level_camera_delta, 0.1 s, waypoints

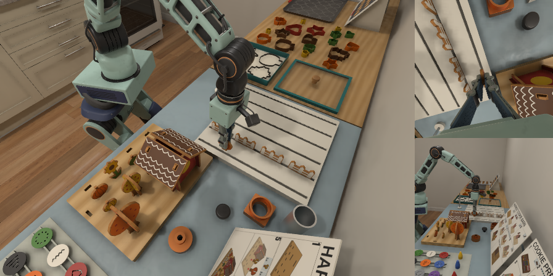R 56 522 387, 0 100 0, -61 0 -79, 7. Base. Camera 609, 0 79 61, 100 0 0

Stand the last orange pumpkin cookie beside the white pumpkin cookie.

R476481509501517499501 B500500500
